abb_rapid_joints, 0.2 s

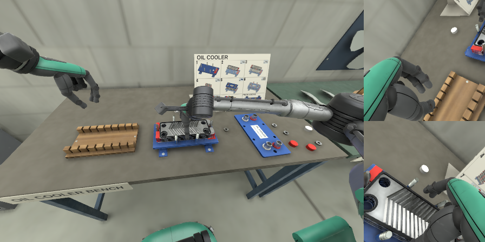R joints 86 54 -85 128 44 -84 82, 471 -127 933, 3 0 -100, 99 -10 3, 96, tips 16 -10 124, 24 104 125, 6 104 125, -10 40 65, -22 39 59. L joints 68 51 -35 111 75 -89 10, 505 177 1075, 0 0 -100, -80 60 0, 19, tips 15 -30 125, 24 -64 126, 6 -63 126, -10 -40 66, -22 -39 60. Torso joints 241. Base. Head -14 37. Camera 140 -21 1297, 69 -19 -70, -24 -97 3
T_ROB_R: MoveAbsJ [86.1,53.7,-84.8,127.9,44.3,-84.2,81.5], vmax, fine, tool0;
T_ROB_R: g_MoveTo 96.0;
T_ROB_R: Set_thumb [15.5,-9.5,123.9];
T_ROB_R: Set_index [23.5,103.8,124.9];
T_ROB_R: Set_middle [6.0,103.6,125.3];
T_ROB_R: Set_ring [-10.1,40.4,65.4];
T_ROB_R: Set_little [-21.8,39.5,59.1];
T_ROB_L: MoveAbsJ [67.9,50.8,-34.7,111.2,75.2,-88.9,10.2], vmax, fine, tool0;
T_ROB_L: g_MoveTo 18.6;
T_ROB_L: Set_thumb [15.2,-29.9,125.0];
T_ROB_L: Set_index [24.3,-63.8,126.0];
T_ROB_L: Set_middle [6.1,-63.2,125.6];
T_ROB_L: Set_ring [-10.2,-40.3,66.0];
T_ROB_L: Set_little [-21.6,-38.7,59.5];
Set_torso [241.3];
Set_base [0.0,0.0,0.0];
Set_head [-13.9,37.1];

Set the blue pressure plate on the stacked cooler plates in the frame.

T_ROB_R: MoveAbsJ [91.3,53.6,-82.8,128.3,50.5,-87.0,80.1], vmax, fine, tool0;
T_ROB_R: Set_thumb [15.6,-8.9,124.2];
T_ROB_R: Set_index [23.9,103.8,124.9];
T_ROB_R: Set_middle [6.0,103.3,125.3];
T_ROB_R: Set_ring [-10.1,40.5,66.3];
T_ROB_R: Set_little [-21.7,39.5,58.9];
T_ROB_L: MoveAbsJ [68.2,50.7,-34.6,111.2,75.3,-89.1,10.2], vmax, fine, tool0;
T_ROB_L: g_MoveTo 19.0;
T_ROB_L: Set_thumb [15.3,-29.6,124.9];
T_ROB_L: Set_middle [6.1,-63.8,125.5];
T_ROB_L: Set_ring [-10.2,-40.4,65.6];
T_ROB_L: Set_little [-21.4,-38.6,59.5];
Set_torso [239.6];
Set_base [-0.1,0.0,0.0];
